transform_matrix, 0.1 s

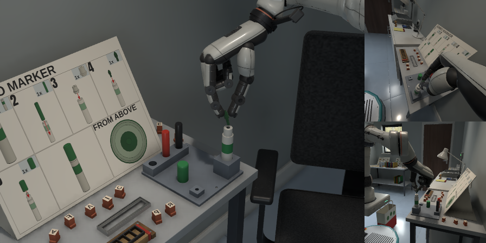R 580 -115 173, -22 26 -94, 66 75 5, 0, tips 21 55 176, 23 81 178, 10 64 89, -15 61 79, -31 59 73. Camera -64 743 812, 57 -63 -53, -74 -67 -1
matrix: -0.720 0.657 -0.222 0.580 0.606 0.752 0.258 -0.115 0.337 0.051 -0.940 0.173; gripper: 0.000; thumb: 0.021 0.055 0.176; index: 0.023 0.081 0.178; middle: 0.010 0.064 0.089; ring: -0.015 0.061 0.079; little: -0.031 0.059 0.073

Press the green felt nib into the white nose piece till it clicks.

matrix: -0.719 0.657 -0.226 0.580 0.606 0.752 0.257 -0.115 0.339 0.048 -0.939 0.170; thumb: 0.022 0.060 0.175; index: 0.023 0.076 0.177; ring: -0.015 0.062 0.079; little: -0.030 0.059 0.073
